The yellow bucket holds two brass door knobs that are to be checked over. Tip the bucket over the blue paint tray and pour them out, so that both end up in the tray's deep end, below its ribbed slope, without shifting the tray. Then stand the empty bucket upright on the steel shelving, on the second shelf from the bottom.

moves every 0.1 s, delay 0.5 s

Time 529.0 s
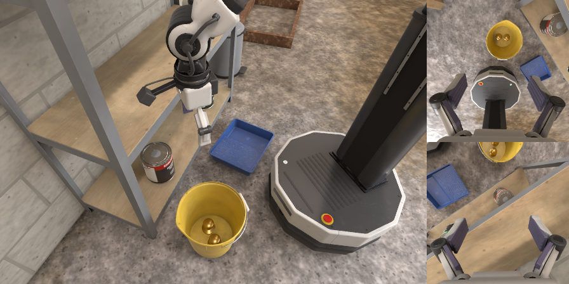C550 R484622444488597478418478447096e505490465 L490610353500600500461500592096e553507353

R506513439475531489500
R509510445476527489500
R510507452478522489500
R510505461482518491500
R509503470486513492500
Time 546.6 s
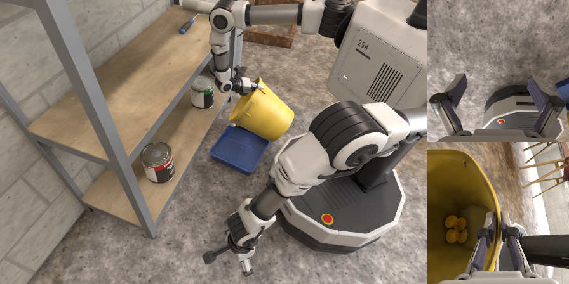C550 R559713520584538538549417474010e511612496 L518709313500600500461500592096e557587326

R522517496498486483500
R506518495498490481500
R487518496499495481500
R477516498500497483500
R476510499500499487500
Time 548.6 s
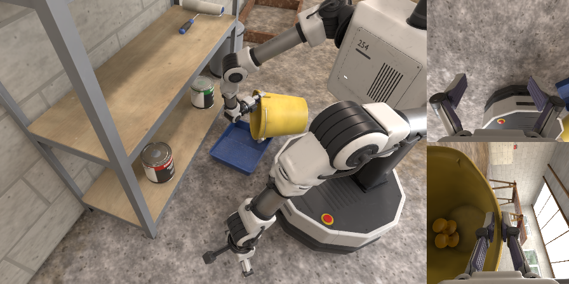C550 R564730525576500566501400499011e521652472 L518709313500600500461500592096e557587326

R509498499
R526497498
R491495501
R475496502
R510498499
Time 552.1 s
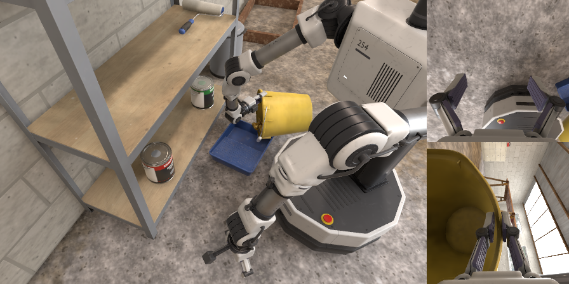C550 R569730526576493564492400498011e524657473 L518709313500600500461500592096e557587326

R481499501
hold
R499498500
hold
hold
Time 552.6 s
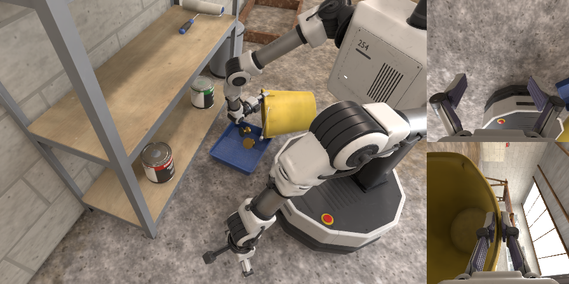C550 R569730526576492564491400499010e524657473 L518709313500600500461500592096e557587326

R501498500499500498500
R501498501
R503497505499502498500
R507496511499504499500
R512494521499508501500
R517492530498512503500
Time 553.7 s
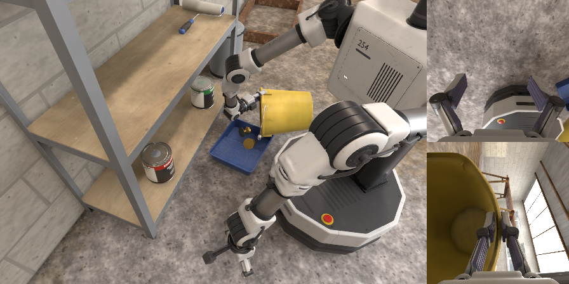C550 R567729530580495560493400501010e524656478 L518709313500600500461500592096e557587326

R510490519499518506500
R506490513500518507500
R503490508500518507500
R499491503500518507500
R497492498500518507500
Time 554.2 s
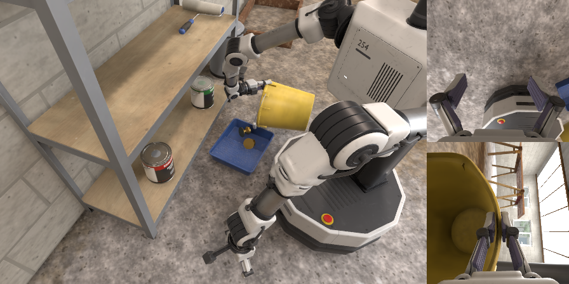C550 R576725546594506533505400505010e526649499 L518709313500600500461500592096e557587326

R493493491500518507500
R490493486501519506500
R486494480501519506500
R484495475501519506500
R481496469500519506500
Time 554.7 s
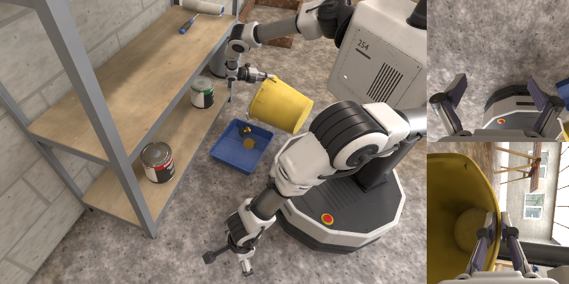C550 R578722552598519501519402501009e530643514 L518709313500600500461500592096e557587326

R479497465499520505500
R477500459499520505500
R477502455498520505500
R477504450497520506500
R479505449496520506500
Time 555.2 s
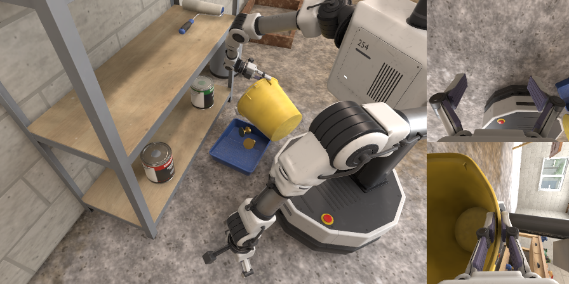C550 R572720545591531471530405490009e531635521 L518709313500600500461500592096e557587326

R483509447495520506500
R489512446493519506500
R497516448491518506500
R504518451490517507500
R511520459490514507500
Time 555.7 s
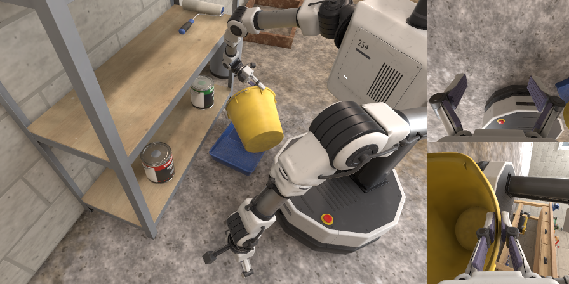C550 R561721526572539443534408480009e529629521 L518709313500600500461500592096e557587326

R516519466491512507500
R517515477493508505500
R513510485495505503500
R507504493497501502500
hold
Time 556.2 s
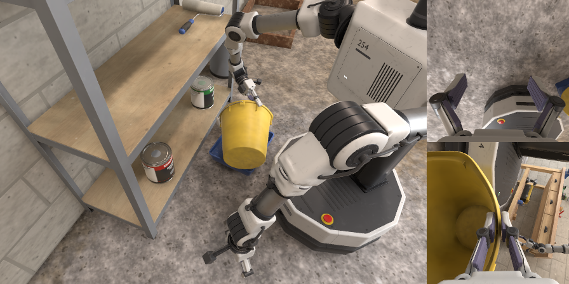C550 R557728501546538420536409478009e527635515 L518709313500600500461500592096e557587326

R502498499499500502500
R501498500498501503500
hold
hold
R501499499499500502500
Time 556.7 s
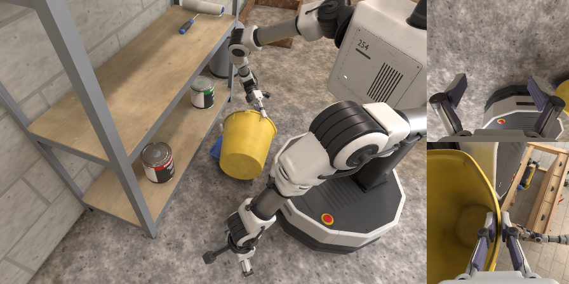C550 R562735491532532411539410481009e529646509 L518709313500600500461500592096e557587326

hold
hold
R500498500
R500498500498500502500
hold
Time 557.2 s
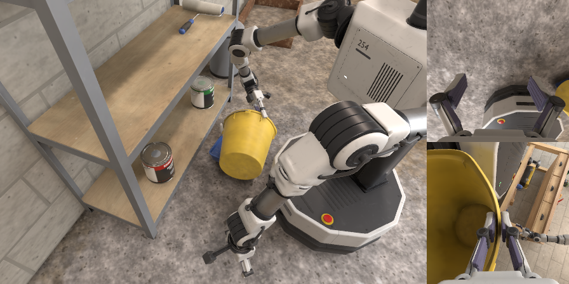C550 R563735491531532411541411482009e529647509 L518709313500600500461500592096e557587326

R502500503
R503501506
R505506509499501501500
R507509511499503502500
R508510513499504501500
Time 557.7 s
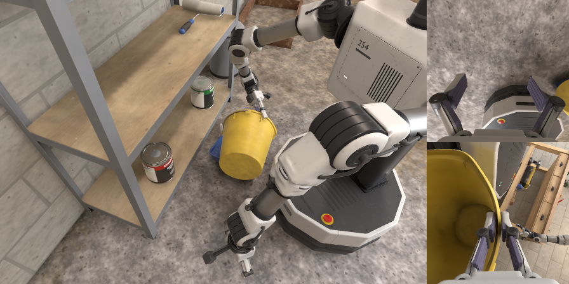C550 R563735491530532410542411482009e529647509 L518709313500600500461500592096e557587326

R509508514499505501500
R509504515499505501500
R510501516499506502500
R510499517500504501500
R510499518501503501500
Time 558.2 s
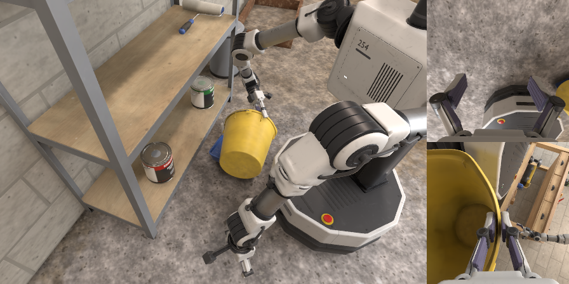C550 R564738495528532410541411481009e533651509 L518709313500600500461500592096e557587326

R509499517
R508499515500501501500
R506499511
R504499507
R502499503
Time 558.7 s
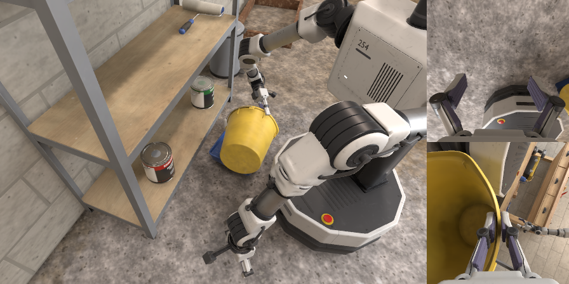C550 R569740502520531407540411479009e540657512 L518709313500600500461500592096e557587326

hold
hold
R497495498501499500500
R492491494502498499500
R483483488503495498500
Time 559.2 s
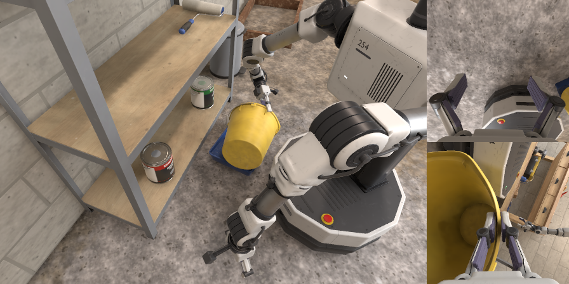C550 R572740508519532407540411478009e545659515 L518709313500600500461500592096e557587326

R476474483504493497500
R469465477504490497500
R466459473505489497500
R466456471505489497500
R468454471505489497500
R471453471505489497500
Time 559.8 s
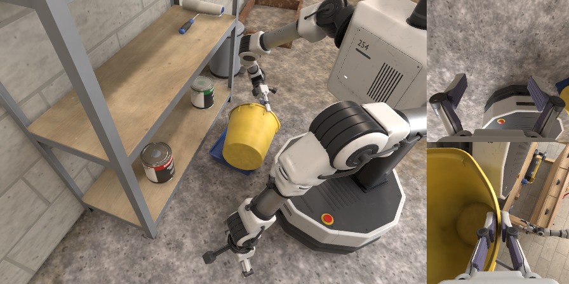C550 R569738506523535409537410475009e539653515 L518709313500600500461500592096e557587326

R473453471506489497500
R476452470506490497500
R478451471506490497500
R480450470506490498500
R481449471507489498500
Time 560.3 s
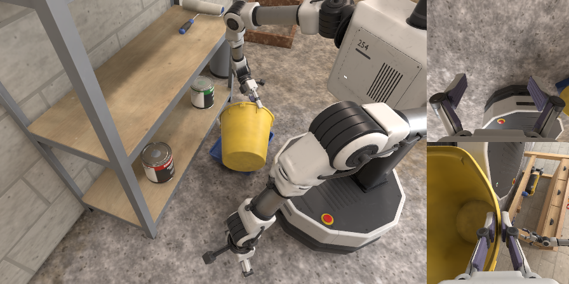C550 R554720494542542420533410471009e525620521 L518709313500600500461500592096e557587326

R483448470507490498500
R485446470508490498500
R487446470508490499500
R488446471509490500500
R489446471510490500500
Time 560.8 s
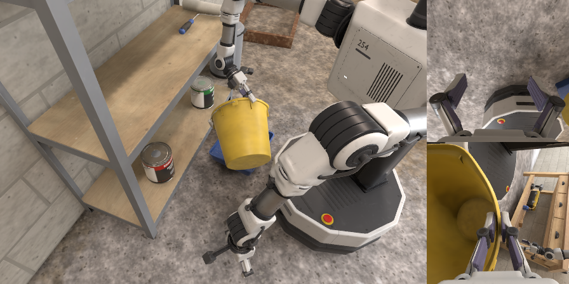C550 R542698480559549436533413464009e527595526 L518709313500600500461500592096e557587326

R491446472510490500500
R493445472510490501500
R493445472511490502500
R495445473511490503500
R495445474512490503500
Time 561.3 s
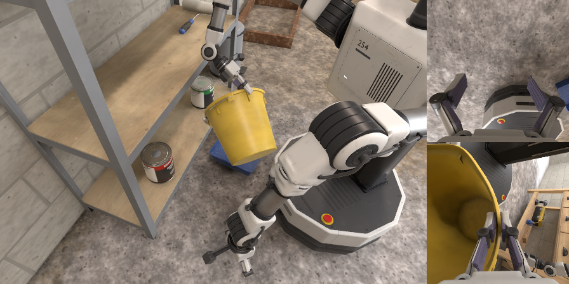C550 R535674466571556457538418456009e524574516 L518709313500600500461500592096e557587326

R496443475512490503500
R495443476513490504500
R496442477513489506500
R496443478513489507500
R496442480513489508500
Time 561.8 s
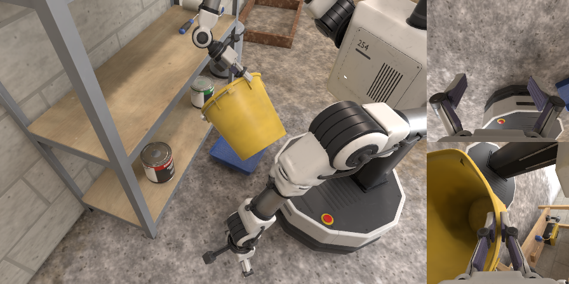C550 R530648453575564482548430448007e524548490 L518709313500600500461500592096e557587326

R495443482513488509500
R493446486512488510500
R490449489512488510500
R487454493511488511500
R486459497509488511500
